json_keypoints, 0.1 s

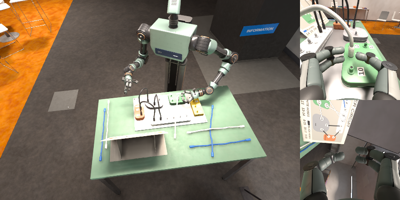R 532 -161 285, 90 44 -1, -17 36 92, 23, tips 0 -20 129, 12 19 131, -12 20 131. L 262 193 81, 51 -83 -25, -85 -52 -1, 23, tips 0 21 129, 12 -19 130, -12 -19 130. Base. Camera 1161 375 1188, -54 -30 -78, -44 90 -4
{"right": {"points": [424.1, -214.4, 286.0, 535.4, -169.1, 265.2, 528.2, -153.6, 304.6], "thumb": [0.0, -20.4, 129.4], "index": [11.5, 19.5, 131.0], "middle": [-11.5, 19.7, 130.9]}, "left": {"points": [200.5, 292.0, 110.6, 243.3, 181.8, 81.0, 279.9, 204.2, 81.3], "thumb": [0.0, 20.8, 129.4], "index": [11.5, -19.4, 130.5], "middle": [-11.5, -19.2, 130.5]}, "base": [0.0, 0.0, 0.000]}

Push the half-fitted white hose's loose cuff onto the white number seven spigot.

{"right": {"points": [424.1, -213.8, 286.1, 535.4, -168.5, 265.2, 528.2, -153.1, 304.5], "thumb": [0.0, -20.3, 129.4], "index": [11.5, 19.4, 131.0], "middle": [-11.5, 19.8, 130.8]}, "left": {"points": [225.7, 312.5, 123.4, 258.5, 198.1, 97.0, 297.2, 216.5, 100.1], "thumb": [0.0, 20.7, 129.4], "index": [11.5, -19.5, 130.4], "middle": [-11.5, -19.2, 130.4]}, "base": [0.1, 0.0, 0.000]}
